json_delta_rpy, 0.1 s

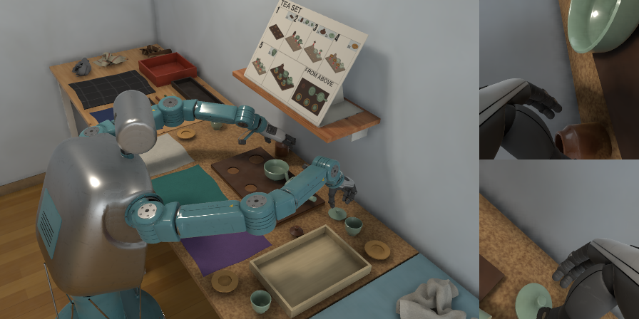R 788 -365 63, 0 0 -100, 100 -2 0, 41, tips 15 19 124, 21 75 125, 4 75 125. L 828 24 70, 53 32 -79, -57 82 -5, 78, tips 15 -1 125, 21 -94 126, 4 -94 125. Base. Camera -155 -1162 1098, 45 67 -59, 84 -55 1

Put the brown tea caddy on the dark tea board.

{"right": {"grip": 0.43}, "left": {"position": {"x": 4.3, "y": 2.0, "z": -6.0}, "grip": 0.83, "thumb": {"thumb_x": 0.0, "thumb_y": 1.3, "thumb_z": 0.2}}}
